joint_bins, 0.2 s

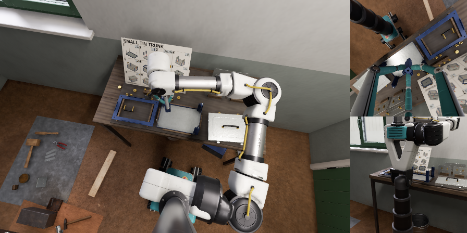R joints 102 2 -81 109 104 -98 78, 390 165 265, 1 -4 -100, 86 51 -2, 15, tips 0 -16 199, 11 7 198, -11 6 198. Torso joints 398. Base. Camera 45 13 1047, 34 11 -93, 29 -96 0

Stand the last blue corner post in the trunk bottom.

131 114 125 127 130 133 146 1 128 128 128 128 128 128 128 128 128 129 128 128 128
